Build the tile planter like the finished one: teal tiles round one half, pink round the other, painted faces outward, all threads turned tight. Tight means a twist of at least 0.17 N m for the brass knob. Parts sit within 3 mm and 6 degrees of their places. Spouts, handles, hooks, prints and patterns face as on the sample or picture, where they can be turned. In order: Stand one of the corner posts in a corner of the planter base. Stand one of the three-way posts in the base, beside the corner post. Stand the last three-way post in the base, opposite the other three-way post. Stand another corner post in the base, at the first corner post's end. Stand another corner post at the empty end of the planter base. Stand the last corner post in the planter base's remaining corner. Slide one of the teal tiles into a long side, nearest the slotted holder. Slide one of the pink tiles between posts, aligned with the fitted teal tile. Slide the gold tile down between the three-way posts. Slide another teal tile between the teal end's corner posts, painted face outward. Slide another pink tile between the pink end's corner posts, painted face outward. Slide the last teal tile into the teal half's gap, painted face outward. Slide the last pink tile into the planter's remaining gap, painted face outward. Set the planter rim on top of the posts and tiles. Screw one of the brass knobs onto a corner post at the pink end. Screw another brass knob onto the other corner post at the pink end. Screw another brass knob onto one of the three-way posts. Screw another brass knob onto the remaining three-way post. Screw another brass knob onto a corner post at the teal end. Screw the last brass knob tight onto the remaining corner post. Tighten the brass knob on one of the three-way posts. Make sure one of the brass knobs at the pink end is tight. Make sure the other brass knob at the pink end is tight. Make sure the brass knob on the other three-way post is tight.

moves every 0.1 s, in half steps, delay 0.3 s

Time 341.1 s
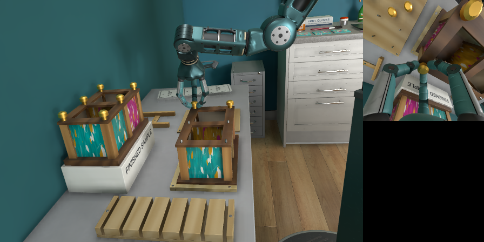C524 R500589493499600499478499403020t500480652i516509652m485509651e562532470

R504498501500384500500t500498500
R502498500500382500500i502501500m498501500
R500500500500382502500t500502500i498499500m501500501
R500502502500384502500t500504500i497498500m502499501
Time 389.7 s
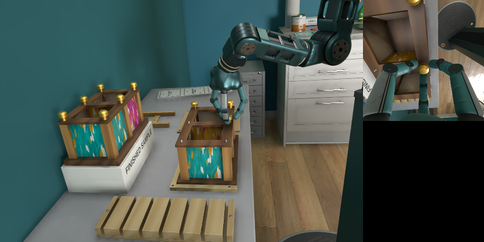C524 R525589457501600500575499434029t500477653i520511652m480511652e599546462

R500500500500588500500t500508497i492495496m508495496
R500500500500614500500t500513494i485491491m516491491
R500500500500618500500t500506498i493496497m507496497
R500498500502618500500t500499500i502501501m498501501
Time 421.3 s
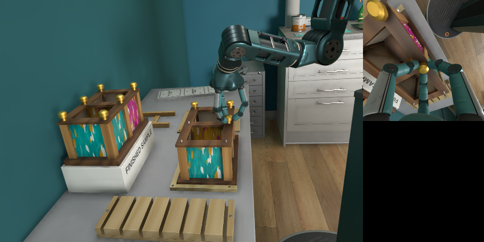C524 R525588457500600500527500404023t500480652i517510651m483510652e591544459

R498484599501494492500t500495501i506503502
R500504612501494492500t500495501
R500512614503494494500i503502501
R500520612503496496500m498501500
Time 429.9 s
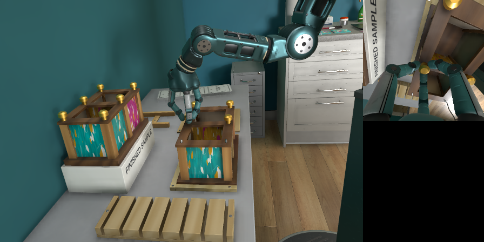C524 R494588463500600499588500453019t500484652i517510652m485509652e575539462

R501498496500616498500t499523487i468487479m526487483
R501498496500616498500t499523487i468487479m526487483
R501498496500592498500t499523487i468487479m526487483
R499498496500548498500t499523487i468487479m526488483
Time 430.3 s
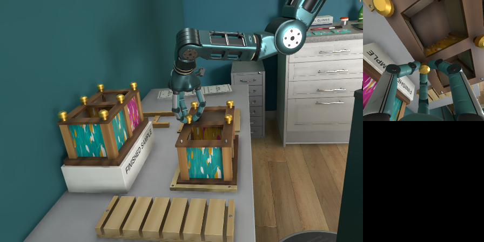C524 R494588463499600499525499403018t500484652i517510652m485508652e565534458

R499498496500514500500t499523487i468487479m526488483
Rt499523487i468487479m526488483
Rt499523487i468487479m526488483
R499498494498474500500t500512494i483493491m514493493
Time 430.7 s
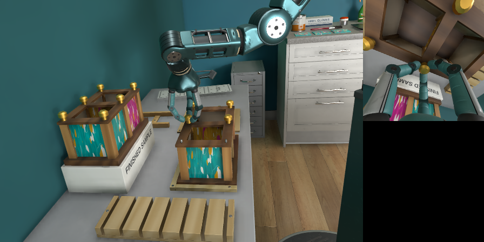C524 R494588464500600500474500404018t500484652i517510652m486508651e555526457

R499498494498430500500t500501500i499500500m501500500
R501498494498396500500t500499500i501500500m499500500
R501500494500382500500t500499500i501501500m499501500
R503500494500380500500t500499499i501501499m498501499
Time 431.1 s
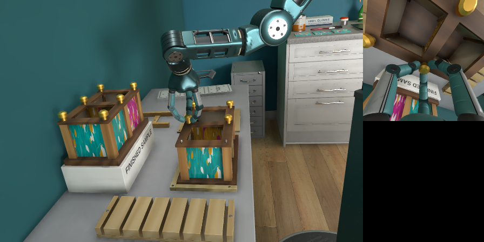C524 R494588463500600500485500401019t500483652i517510652m485508652e555527456

R502500498500380500500t500499499i502501500m498501500
R502500500500382500500t500503499i499500500m500500501
R500500500500382502500t500508497i494496498m506497498
R500500500500432502500t500513495i486492494m513492494
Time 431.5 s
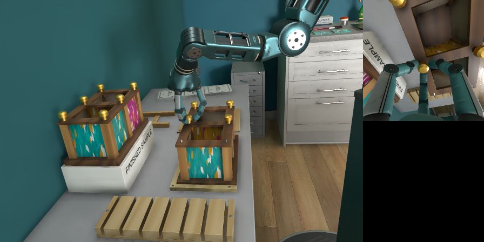C524 R494588463501600500562499421025t500479653i519511652m484509652e568536458

R500500500500522502500t500517492i481489489m519489489
R500500500500590500500t500515493i483490491m515491491
R500500498500616500500t500513494i486492492m512493493
R502500498500618500500t500511495i487493494m510494494
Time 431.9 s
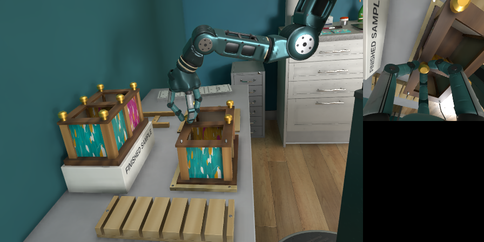C524 R494588463500600500595500470020t500481652i517510652m486508651e576540463

R502500498500618500500i488493494m509495495
R502500498500618498500t500505498i494496498m505497498
R502500498500618498500t500501500i499500500m501500500
R502498498500570498500t500499500i501500500m499500500
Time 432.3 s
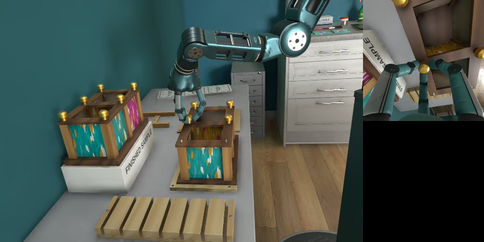C524 R494588463499600499545499411019t500482652i517510652m486508651e569536459

R503500496500480498500t500499500i501501500
R505500497500410498500t500498499i502501499m499501499
R504500499500386498500t500498499i502501499m498501499
R504498501500384500500i501501500m497501500
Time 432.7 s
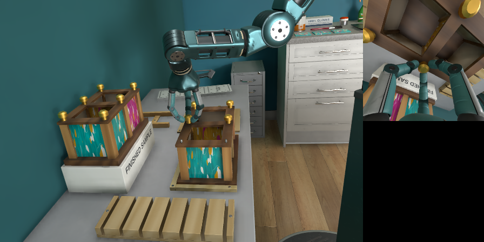C524 R494588463499600499487499401023t500479653i518511652m485509652e557528456

R502500502500384500500
R500502502500382500500i498499501m501500502
R498502502500382502500
R500500502500432502500t500499501i497498501
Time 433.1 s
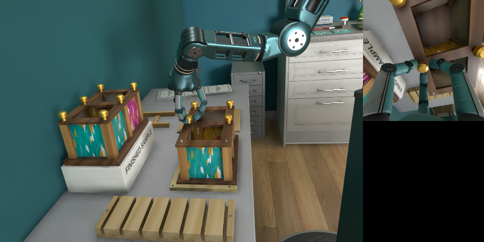C524 R495588462501600499562499422027t500476652i520511651m483510651e568536458

R502498502500522502500t500502500i498499499m502499499
R500498500500590500500t500509496i489494494m510494494
R498500498502616500500t500517492i480489488m519489488
R498500500502618500500t500516492i481489489m519489488
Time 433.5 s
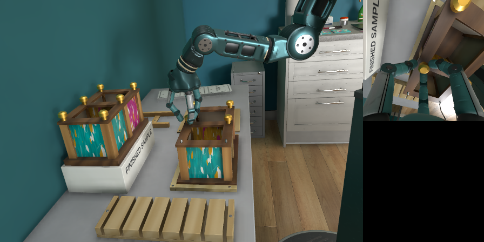C524 R494588463501600500595499470026t500476653i518511653m484509653e576540463

R498498500500618500500t500517492i480489488m520488487
R500498500500618500500t500509497i490494495m510494495
R500498500500618500500t500499500i501500500m499500500
R502498500500566498500i501501500
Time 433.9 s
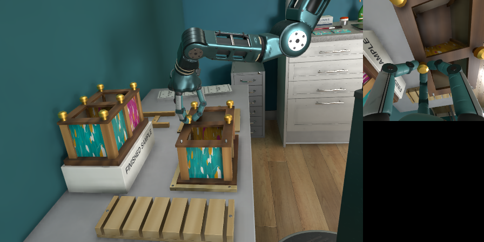C524 R494589462500600499545500411019t500480651i515509651m487508651e569536459

R502498500500478498500t500498500i502501500m499501500
R502500500500410500500
R504500501500386500500
R502498500500382500500
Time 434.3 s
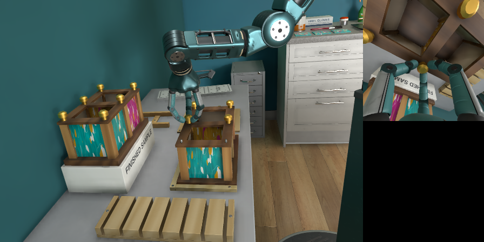C524 R494588463500600499488499401023t500478652i517510651m485509651e557528456

R500500502500384500500
R500500502500384502500t500503501i499499502m500500501
R500500500500382502500
R500500502502432502500t500504501i502501501
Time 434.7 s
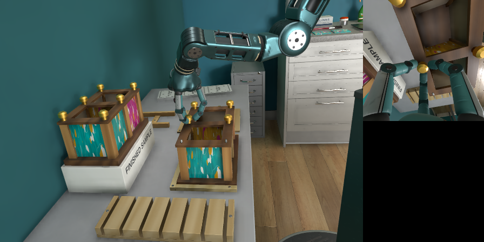C524 R494588462501600499562499422024t500477652i517510651m485509651e568536458

R500500502500522502500t500503498i495497497m504498498
R500500500500588500500t500510495i486492492m513492493
R500500500500614500500t500508496i488493494m511494494
R498500500500618500500i490494495
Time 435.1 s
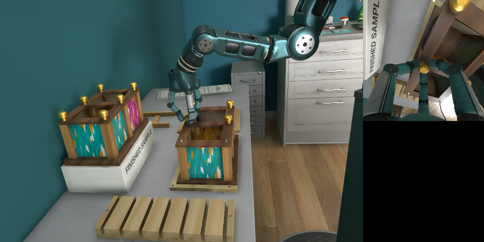C524 R494588463500600500595500469023t500480653i519511653m484509652e576540463

R500500500500618500500t500509496i489494495m511494494
R500498500500618498500t500505498i495497498m505497498
R500498498500618498500t500501500i500500501m500500501
R502498500502592498500t500499500i501501500m499500500
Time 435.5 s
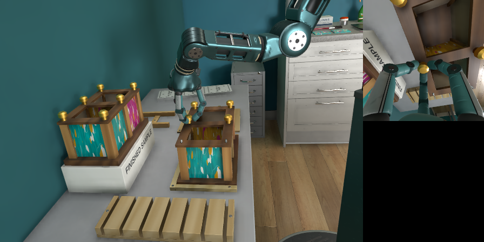C524 R494588463500600499545499411020t500480652i516509651m486508651e569536459

R502498498502546500500t500498500i502501500m499501500
R502500498500514500500t500498499i502501499m498501499
R502500500
Rt500499500
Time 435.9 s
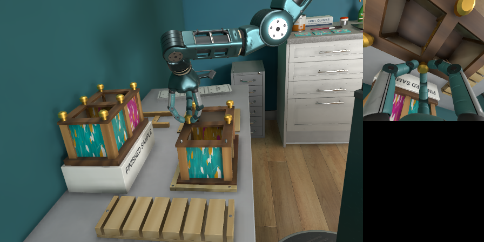C524 R494588463500600500475500403023t500478652i517510652m484509652e556527456

R500500500500474500500
R498500500500430500500t500501500
R500500500500396500500t500501500i501501500m498501500
R502500500500384500500t500499500i502501501m497502501
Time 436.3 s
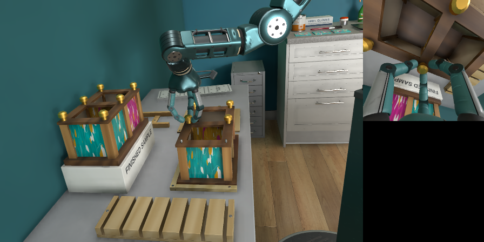C524 R494588463500600500474500403027t500476652i519511651m482510652e555526456

R504500501500382500500
R504500503500382500500
R502500502500384502500t500504501i497498501m504498501
R500500502500384502500m504498500
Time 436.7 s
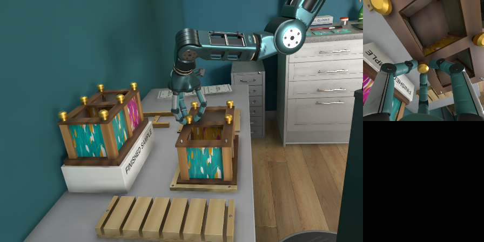C524 R494588462501600500545499411029t500476652i520511652m481511652e565534457

R500500502500432502500t500504500i496498500m504498500
R502500502500522500500t500502499i498499499m503499499
R502500500500590500500t500504497i494496496m506496496
R500500500500614500500t500506497i492496496m508496496
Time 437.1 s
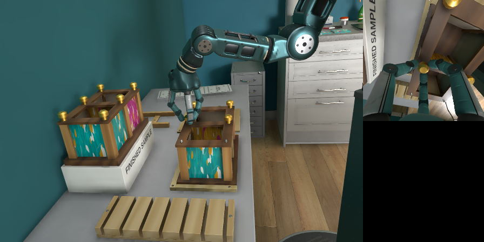C524 R494588463500600500596500470025t500479653i518511653m483510653e576540462

R498500500502618500500t500508496i492495495m509495495
R500498500500618500500t500512495i488493494m513493493
R500498500500616500500t500506498i494496497m506496497
R500498500500618500500t500499500i501500500m499500500
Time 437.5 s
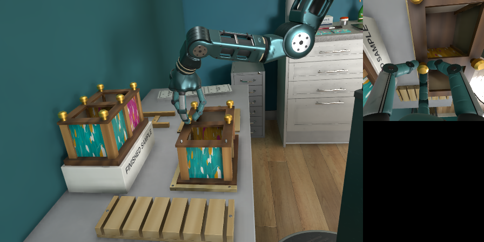C524 R495589463500600499563499422021t500479652i516509651m485509651e572538460

R502498500502568498500i501501500m499501500
R502498500500478498500t500498500i502501500m498501500
R502500500498410500500t500498500i502501500m498501500
R502500500500386500500t500498500
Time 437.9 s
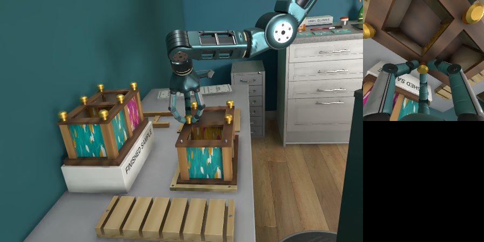C524 R494588463499600500486500401022t500479652i516509651m484509652e559529457

R502498502500382500500
R502498502500382500500i502501500m497501500
R500500502500382502500t500504500i498499501m502499501
R500502500500384502500
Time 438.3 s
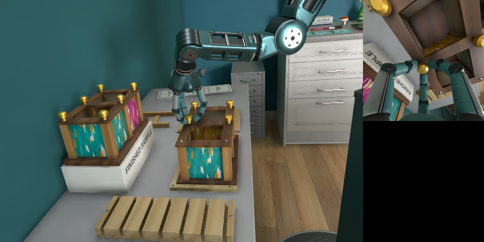C524 R495588463501600500544499410027t500476652i518510651m482510652e565534458

R500500500500434502500
R500500502500522502500t500502499i497498498m503498498
R500500500500588500500t500508496i489494494m511494494
R500500498500614500500t500511495i486492492m514492492
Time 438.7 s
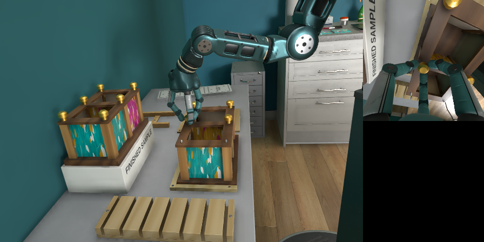C524 R495588463501600500596499470024t500479652i518510652m483510653e576540462

R498498498502618500500t500512495m514492492
R500498500502618500500t500514494i485491492m516491491
R500498500500618500500t500507497i492496496m508495496
R500498500500618498500t500499500i501500500m500500501
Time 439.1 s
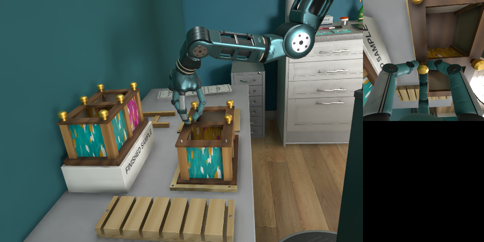C524 R495589463500600499563499422020t500480652i515509651m485508651e572538460

R500498500500568498500m499501500
R502498500500480498500t500498500i502501500m499501500
R502500500500412500500t500498500m498501499
R504500501500384500500i501501500
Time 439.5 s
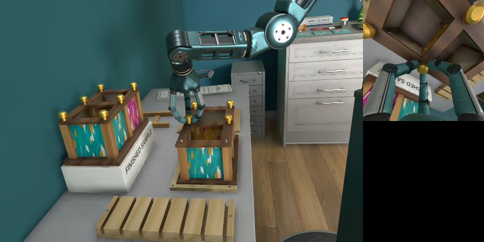C524 R494588463500600500487500401022t500479652i516509651m484509652e559529457

R502498500500382500500
R502500502500382500500i502501500m498501500
R500500502500382502500t500504500i498499501m502499501
R500500502500384502500i498499501m502499501
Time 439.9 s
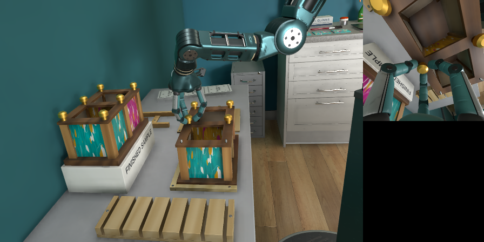C524 R495588463501600500544499410026t500477652i518510651m483510651e565534458

R500500502500434502500
R500500500500522500500t500502499i497498498m503498498
R500500498500588500500t500508496i489494494m510494494
R500500498500614500500t500511495i487492493m513492493
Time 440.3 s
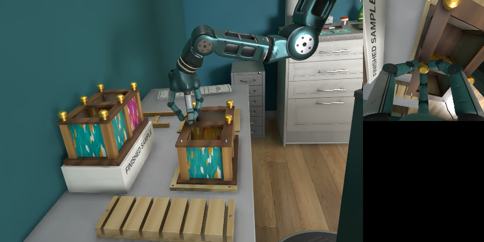C524 R494588463500600500595500470024t500479652i518510652m483510652e576540462

R500500500500618500500t500512495i487492493m513492493
R500498500500618500500t500514493i484491491m515491491
R500498500502618498500t500507497i492495496m508495496
R500498500500618498500t500499500i501500500m499500500
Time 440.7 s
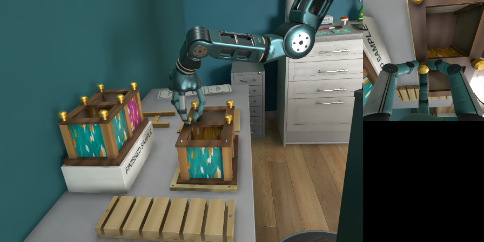C524 R495589463500600499563499422020t500480652i515509651m485508651e572538460

R502498500500594498500
R502498500502548500500t500498500i502501500m499501500
Rt500498500i502501500m499501500
R502498500500500500500
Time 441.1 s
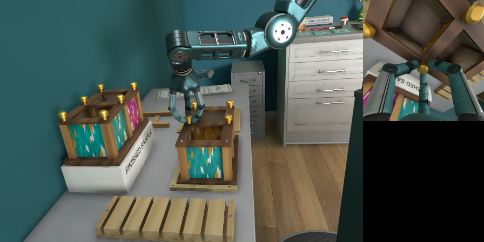C524 R494589463500600499486499401022t500479652i516509651m484509651e559529457

Rm500500499
R500500500498474500500t500501500
R498502500498430500500
R502502500500398500500
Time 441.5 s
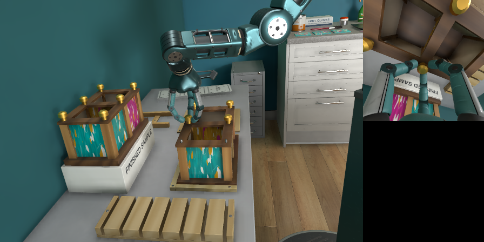C524 R495588463500600500474500404026t500477652i518510651m482510652e555526456

R504500501502386500500m499500500
R504498501500384500500
R502498502500382500500i501500500m499501501
R500500502500382502500t500499500i498499501m501500502
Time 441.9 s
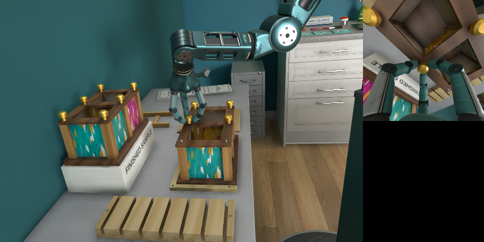C524 R494589463500600499525499403025t500478652i518510651m483510651e562532457

R500502502500384502500
R500500502m503499501
R500500502500522500500t500506498i495497497m506497497
R500500500500590500500t500514495i486492492m514492492
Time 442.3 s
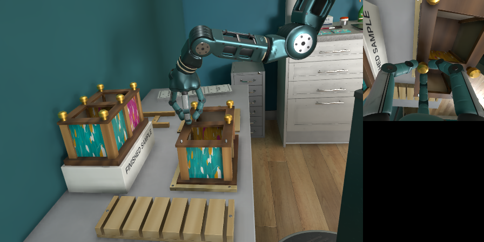C524 R495588463501600500589499454026t500477652i518510652m482510652e574539461

R500500500502616500500t500520491i478488486m522487485
R498498500502618500500t500517492i481489488m520488487
R500498500500618500500i482490489
R500498502500618500500t500508497i491495495m510494495
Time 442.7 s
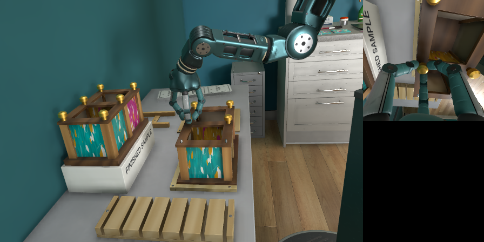C524 R495589463500600499577499437020t500480651i514508651m485509651e574539461

R500498502500616500500t500499500i500500501m500500501
Ri501500500m499500500
R502498502500478498500t500498500i501501500m499501500
R502500502500410498500i501501499m499501499
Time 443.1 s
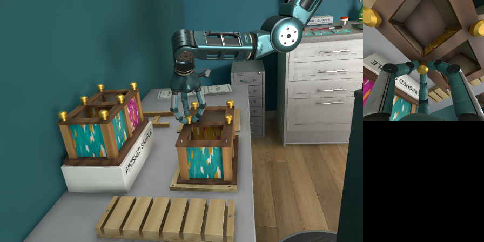C524 R495589463500600499505499400020t500480651i514508651m485509651e563532457

R504500501500384500500t500499500
R502500500500384502500
R502500500500382502500t500501500
R500500500500382500500t500503501i499499502m502499501
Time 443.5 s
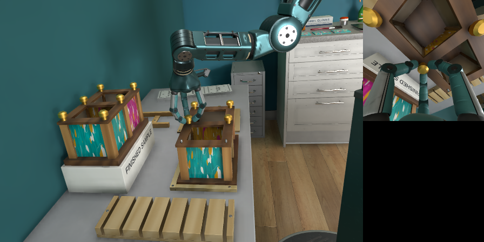C524 R495589463501600500525500403025t500478652i517510651m483510652e562532457

R500500502500384500500
R498500502500434502500t500502499i498499499m503498499
R500500500500522502500t500510494i487493492m513492492
R502500498500588500500t500515492i480489487m520488487
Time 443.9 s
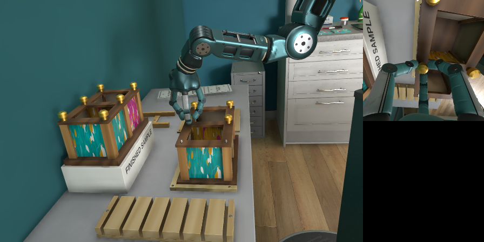C524 R495588463501600500589499453024t500478652i517510652m483510652e574539461

R500498500500614500500t500514493i484491490m517490489
R500498500500618500500t500514493i483490490m518490489
R500498500502618500500t500515492i483490489m519489488
R500496500502618500500t500508497i491495495m510494495
